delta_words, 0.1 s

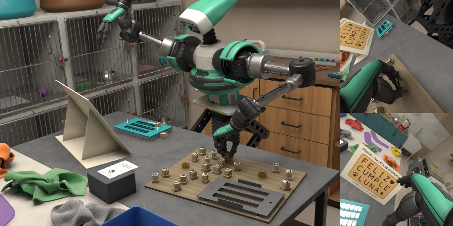R -255 242 1794, 0 100 0, -83 0 -56, 96, tips 15 -12 123, 21 106 124, 4 106 125, -13 107 122, -28 104 102. L 174 625 1376, -1 100 -1, 70 0 -71, 15, tips 15 -31 124, 24 -61 125, 6 -61 125, -10 -41 62, -21 -40 56. Base. Camera 667, -2 32 95, 100 6 0

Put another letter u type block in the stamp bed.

R right 0 L left 13 up 33 away 8 tipaway 0 close 15t502485495i499508498m500508497r500500497l500500499 B500500500
